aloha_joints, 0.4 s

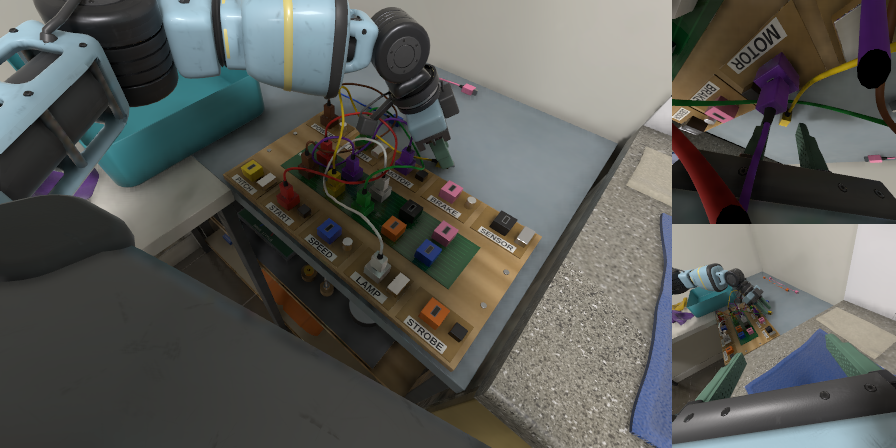R joints 95 110 -56 127 -31 41 -52, 413 -354 1100, 59 70 -40, 77 -64 1, 110. L joints 122 28 -100 81 100 -50 167, 638 63 895, 25 -47 -85, 89 46 1, 35. Torso joints 374. Base. Head 28 55. Camera 190 34 1265, 51 27 -82, 47 -88 0
[2.126, 0.494, -1.739, 1.415, 1.750, -0.880, 2.906, 0.32, 1.666, 1.927, -0.986, 2.213, -0.539, 0.710, -0.911, 1.00, 0.374, 0.000, 0.000, 0.000, 0.489, 0.961]

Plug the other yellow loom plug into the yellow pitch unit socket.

[2.120, 0.477, -1.775, 1.405, 1.743, -0.841, 2.908, 0.32, 1.666, 1.927, -0.983, 2.212, -0.538, 0.712, -0.909, 1.00, 0.373, 0.000, 0.000, 0.000, 0.489, 0.960]
